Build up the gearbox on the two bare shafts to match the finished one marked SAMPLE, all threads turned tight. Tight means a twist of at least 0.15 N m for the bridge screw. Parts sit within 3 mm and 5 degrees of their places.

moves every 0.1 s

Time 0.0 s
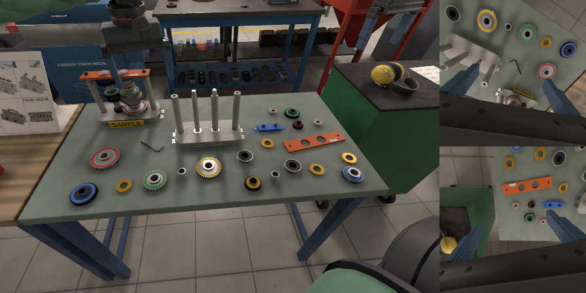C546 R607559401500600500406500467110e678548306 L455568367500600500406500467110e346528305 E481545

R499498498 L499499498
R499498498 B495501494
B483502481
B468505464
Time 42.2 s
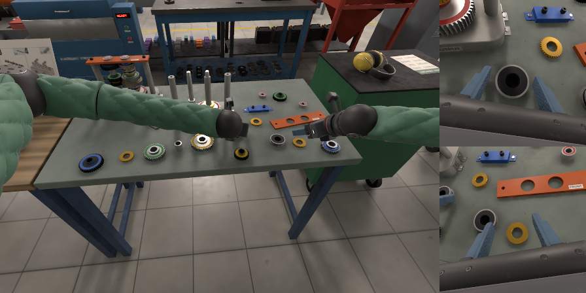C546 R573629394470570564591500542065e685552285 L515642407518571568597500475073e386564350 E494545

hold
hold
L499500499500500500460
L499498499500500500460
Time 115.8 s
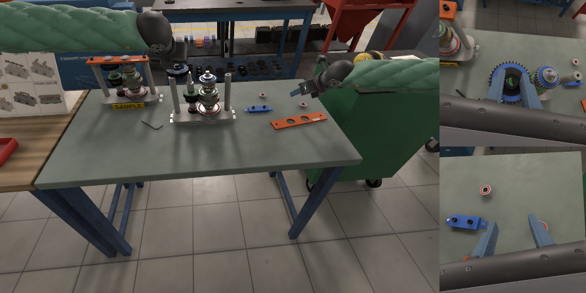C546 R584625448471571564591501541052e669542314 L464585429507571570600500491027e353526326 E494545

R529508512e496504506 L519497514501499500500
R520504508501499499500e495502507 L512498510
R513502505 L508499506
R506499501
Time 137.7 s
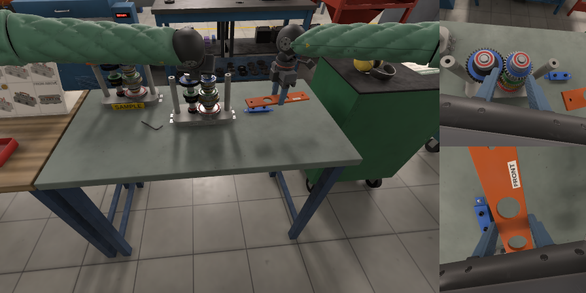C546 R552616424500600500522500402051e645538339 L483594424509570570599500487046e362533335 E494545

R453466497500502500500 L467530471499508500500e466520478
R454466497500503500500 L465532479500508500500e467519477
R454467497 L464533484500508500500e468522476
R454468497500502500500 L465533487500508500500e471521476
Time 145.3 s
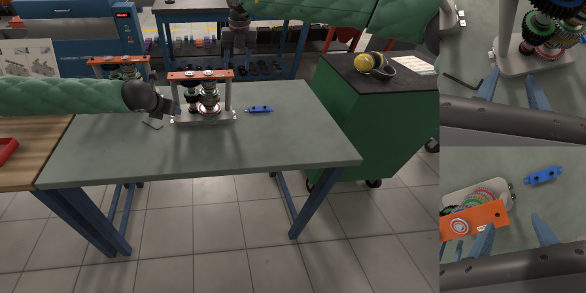C546 R516591433500600500599500511062e617532357 L456621411524571567594500466046e337548314 E494545

R529502498500460500500e514508494 L503499498499499500484e506498508
R528503499500461500500e513510495 L508499496498497500500
R529505499500460500500e513512495 L514498494497494501500
R529507499500460500500e514513494 L521499492496492502500
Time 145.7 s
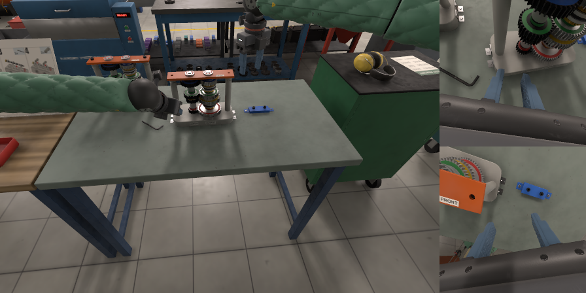C546 R529593433500600500577500564062e626534353 L460621410519573566596500472030e340547317 E494545

R528508499500460500500e512513495 L528500491494489502500
R528508499500459500500e511511495 L533500490493487501500
R527509499500460500500 L535500491492485501500
R526511498500460500500 L536500493492484501500
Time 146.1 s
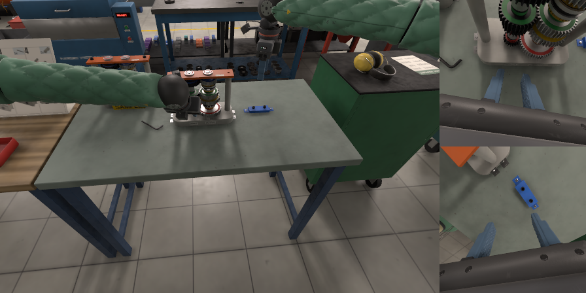C546 R540597433500600500526500597062e634538348 L474621406505580560600500492030e354546330 E494545

R525512498500461500500 L536500497492485501500e549500535
R524514498500461500500 L536500499491485500500e549500532
R524514499500460500500 L536498502492485499500e548503529
R524515499500460500500 L535499505492485499500
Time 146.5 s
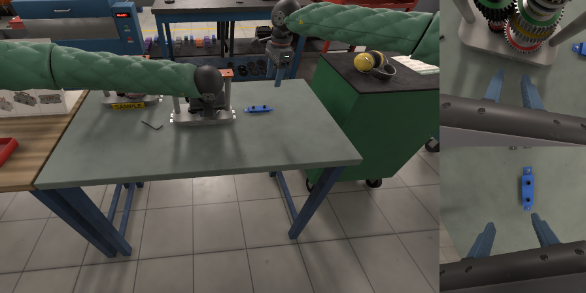C546 R551605433500600500467500595062e640543344 L490622407493587549599500515030e373546343 E494545

R523515498500460500500 L534499507492485499500
R523515498501460500500 L534500509492485498500
R524515499501460500500e507510495 L534500512493485497500
R524515499500460499500 L534499513493486497500e547512517
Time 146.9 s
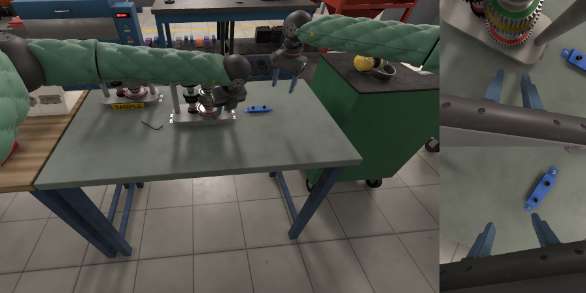C546 R561612433500600500420500560062e646547339 L504623412486592536593500537030e391549352 E494545

R524514498500460499500 L534499512493486497500e547509515
R523515498500460500500 L534498512493486496500e546511513
R523515498500461500500 L533500514494486496500e544517511
R522514498500463500500 L532501516494485495500e546519510
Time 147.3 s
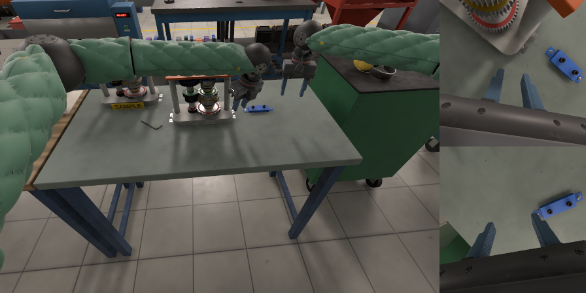C546 R571619433500600500400500505062e651550335 L519623418485596522583500556030e409552357 E494545

R518511499500468500500 L532502519493484494500
R514509499500477500500 L529504521493483494500
R507503499501487500500 L524505524494483494500
R502500498501495499500 L520507527495484493500
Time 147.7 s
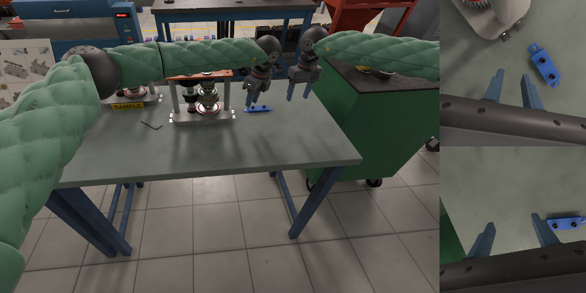C546 R577623432499600500403499475062e653552332 L531625428489599508566501575030e425558359 E494545

L515509528496485493500
R498497499500500500500 L509509527497486494500
L505508523498489494500
R499498499 L502508519498491495500
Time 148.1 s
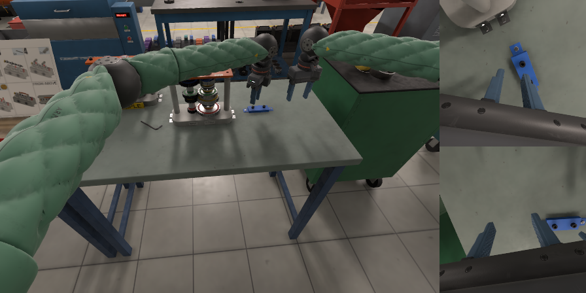C546 R576623432500600500403500475062e653552332 L535630439497600501551500586030e436564359 E494545

L500505514499493497500
L500502509500496498500
L499501505500498498500
L498500502500499499500
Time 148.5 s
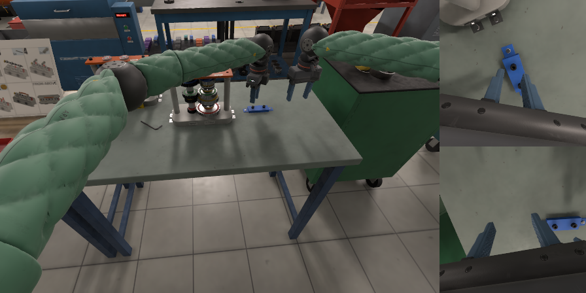C546 R576623432500600500403500475062e653552332 L536632443500600500546500589030e439566359 E494545

hold
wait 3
R498498499
R497498499 L498497498
hold
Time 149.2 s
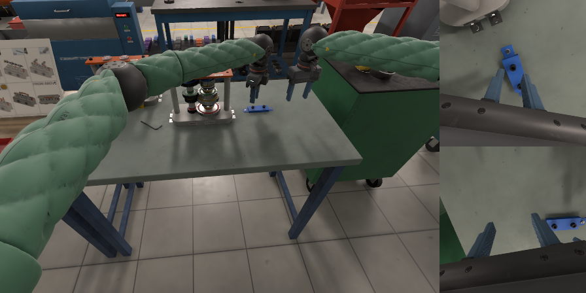C546 R576623432500600500403500475062e653552332 L536631443500600500546500589030e439566359 E494545

hold
hold
L499507499
L499516499
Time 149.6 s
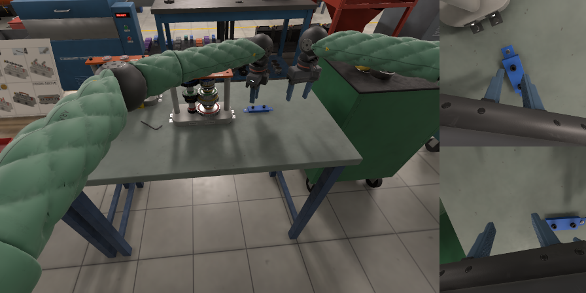C546 R576623432500600500403500475062e653552332 L535632444500600500546500589030e439567359 E494545

L499520499
L500517499
L500512498
L499507498
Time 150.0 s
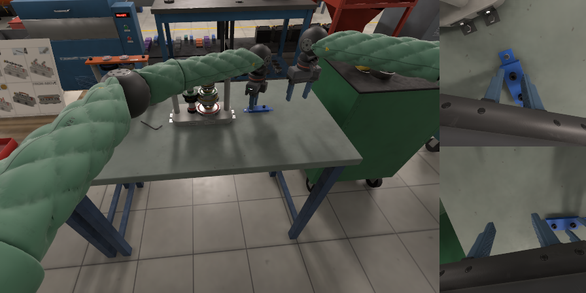C546 R576623432500600500403500475062e653552332 L536641443500600500546500589030e441571359 E494545

R499497498
L499499499
L499498499500500500470
hold
